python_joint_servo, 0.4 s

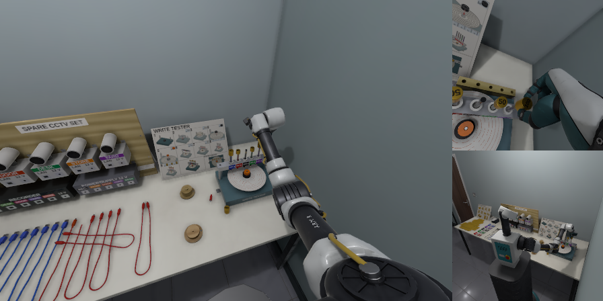R joints 45 29 69 11 -80 17, 599 -508 244, 0 0 -100, 87 -50 0, 10, tips 15 30 124, 16 64 125, 7 45 62, -10 43 56, -22 42 51. Torso joints 420. Base. Camera 72 -44 736, 70 -35 -62, -45 -89 0
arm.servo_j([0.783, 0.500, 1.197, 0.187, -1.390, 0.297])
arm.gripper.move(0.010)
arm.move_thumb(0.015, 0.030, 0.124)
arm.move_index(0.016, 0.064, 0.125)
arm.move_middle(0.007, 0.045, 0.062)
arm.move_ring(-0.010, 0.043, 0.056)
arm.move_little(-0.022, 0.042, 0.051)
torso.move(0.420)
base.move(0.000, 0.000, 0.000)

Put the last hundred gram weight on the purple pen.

arm.servo_j([0.778, 0.489, 1.153, 0.179, -1.340, 0.295])
arm.gripper.move(0.000)
arm.move_thumb(0.016, 0.038, 0.122)
arm.move_index(0.017, 0.055, 0.123)
arm.move_ring(-0.011, 0.043, 0.056)
arm.move_little(-0.021, 0.041, 0.051)
